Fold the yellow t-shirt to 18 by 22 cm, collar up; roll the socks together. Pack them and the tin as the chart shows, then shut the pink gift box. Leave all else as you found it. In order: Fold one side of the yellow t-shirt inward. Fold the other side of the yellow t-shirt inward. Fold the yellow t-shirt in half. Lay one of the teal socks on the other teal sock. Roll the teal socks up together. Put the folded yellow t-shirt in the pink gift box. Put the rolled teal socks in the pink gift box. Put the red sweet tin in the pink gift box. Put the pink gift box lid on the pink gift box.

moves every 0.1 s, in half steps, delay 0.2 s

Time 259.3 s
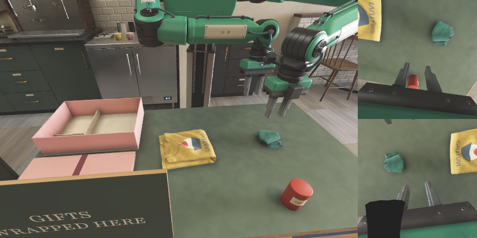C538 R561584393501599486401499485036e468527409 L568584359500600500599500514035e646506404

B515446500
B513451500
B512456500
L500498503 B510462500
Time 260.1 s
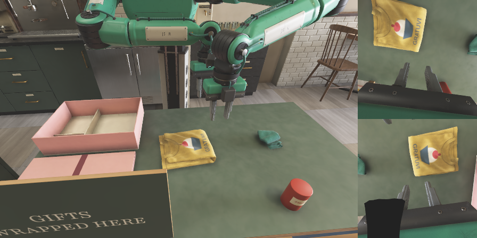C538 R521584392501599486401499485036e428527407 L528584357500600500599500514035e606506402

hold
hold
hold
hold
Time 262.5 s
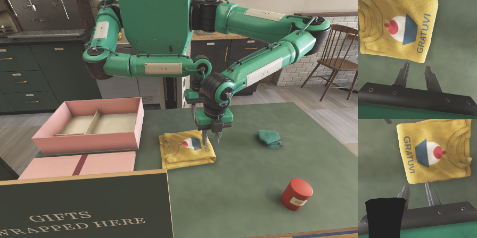C538 R519612392501599486401499485036e426554407 L526612357500600500599500514035e604534402

R504506501 L502506504499500501500
R510516501499500501500 L507514507499500504500
R514524502 L512524508499500507500
R516528501500500503500 L513530507499500510500
R516534501499500504500 L510534507499500510500
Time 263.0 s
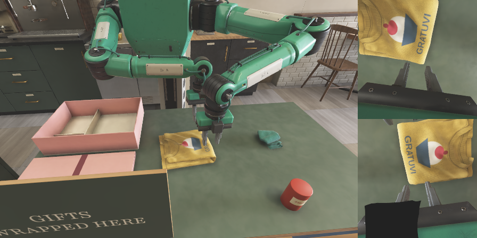C538 R521614392500599486401498485036e429555408 L527614358498600500599502514035e606535404

R513536501 L509536505497500509500
R510540501499502501500 L504540504497500509500
R506540503 L503540503499500507500
R503536503499500501500 L503538503499500504500
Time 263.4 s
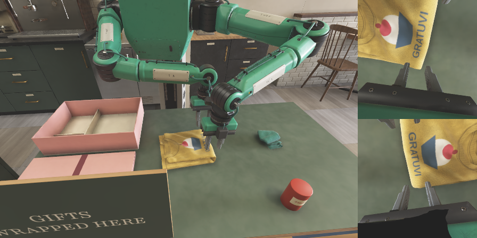C538 R524621391498599486401496485036e433558409 L529622359491600499599509514035e608537407

R500534503 L502534504499500504500
R500528503 L500526503e496504496
R500520503 L500520503
R499510501 L499510501
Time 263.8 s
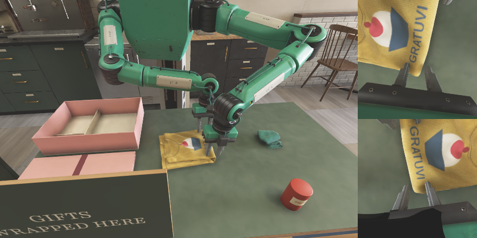C538 R525630391496599485401494486036e435562412 L530630359486599498598514514035e608541408

hold
L499498501
hold
hold
hold
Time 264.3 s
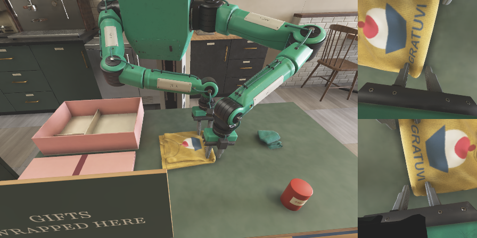C538 R525633391497599485401495486036e436564412 L530633359486599498598514514035e608541407

hold
R499500501 L499500501
hold
R499502501
L500500503
R499502501
hold
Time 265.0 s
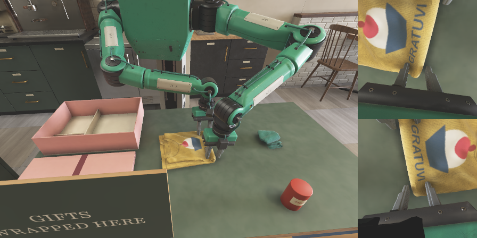C538 R525634391497599485401494486036e436564413 L530634359486599498598514514035e608541407

L499500501
hold
hold
R499500501500500500495 L497500503500500500495
R496500502 L494500503499502501500
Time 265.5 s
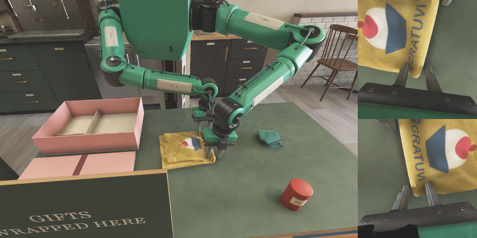C538 R525634391497599485401494486036e436564413 L530634359486599498598514514035e608541407

R492502500500500500495 L492500500499502504496
R492500500 L492500500499500504500
R492500500500500503496 L493500502499500504496
R492500500 L493498502500500506500
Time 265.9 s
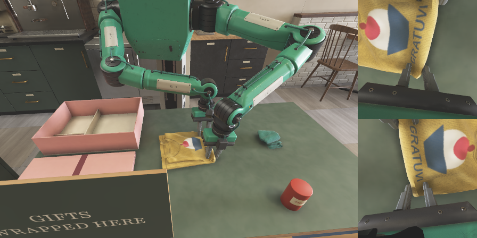C538 R524634391496599485401494486026e435564412 L529634359484599498598516513027e608542407

R493502502500500503496 L494500500500500506496
R492502500 L493500499499500504500
R493500499499500501496 L493500499499500504496
R493500499 L493500502499500504500
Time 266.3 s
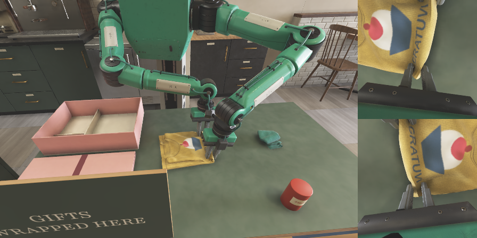C538 R523635391495599486401493486019e435564412 L528634359480598498597520513019e608542408

R493502502500500503496 L493500502499500504496
L496500502500500506500
R497502500500500503496 L497500500500500506496
hold
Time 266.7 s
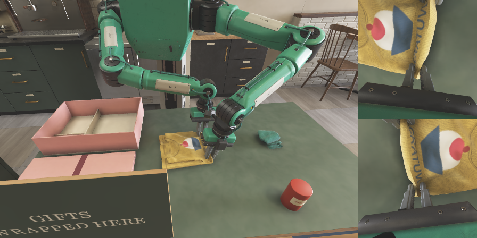C538 R522635391493599485401491486014e435564412 L527634358477597497596524513014e609542409

R497502500499500501497 L499500501499500501497
hold
L499502501500500500497
hold
